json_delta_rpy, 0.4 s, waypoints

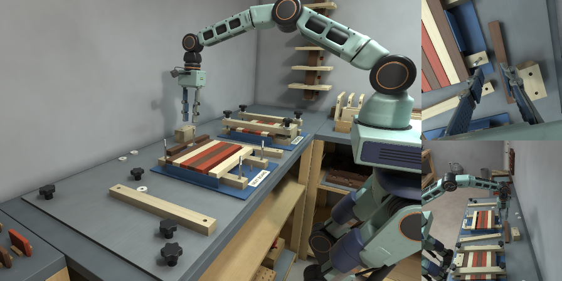R 687 4 150, 1 11 -99, 98 -18 -1, 35. Base. Camera 182 914 401, 39 -86 -32, -91 -41 0

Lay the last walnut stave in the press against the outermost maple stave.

{"arm": {"position": {"x": 25.3, "y": -18.1, "z": -61.6}, "rotation": {"roll": 1.3, "pitch": -0.8, "yaw": -0.4}}}
